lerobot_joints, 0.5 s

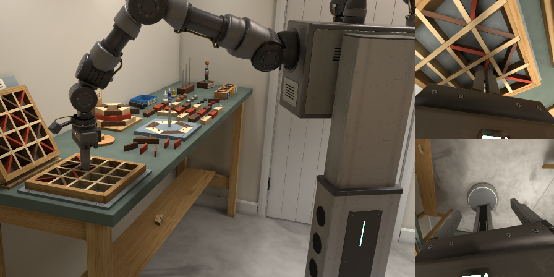R joints 134 21 -99 129 -68 36 -158, 367 -121 303, 0 0 -100, 0 -100 0, 110. L joints 24 115 -103 87 -14 26 6, 27 785 31, 0 0 -100, 95 31 0, 6. Torso joints 772. Base. Camera -1171 665 505, 93 -18 -30, -18 -98 5
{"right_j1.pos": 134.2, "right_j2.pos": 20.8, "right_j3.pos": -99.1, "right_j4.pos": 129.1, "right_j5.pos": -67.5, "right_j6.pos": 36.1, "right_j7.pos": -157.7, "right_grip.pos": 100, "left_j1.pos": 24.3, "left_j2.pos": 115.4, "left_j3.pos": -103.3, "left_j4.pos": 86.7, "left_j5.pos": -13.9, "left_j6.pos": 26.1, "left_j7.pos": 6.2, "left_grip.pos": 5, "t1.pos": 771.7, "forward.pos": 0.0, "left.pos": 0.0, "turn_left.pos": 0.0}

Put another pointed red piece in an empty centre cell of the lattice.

{"right_j1.pos": 134.2, "right_j2.pos": 20.8, "right_j3.pos": -99.1, "right_j4.pos": 129.1, "right_j5.pos": -67.5, "right_j6.pos": 36.0, "right_j7.pos": -157.7, "right_grip.pos": 100, "left_j1.pos": 24.2, "left_j2.pos": 115.5, "left_j3.pos": -103.1, "left_j4.pos": 86.8, "left_j5.pos": -14.0, "left_j6.pos": 26.1, "left_j7.pos": 6.2, "left_grip.pos": 19, "t1.pos": 771.7, "forward.pos": 0.0, "left.pos": 0.0, "turn_left.pos": 0.0}
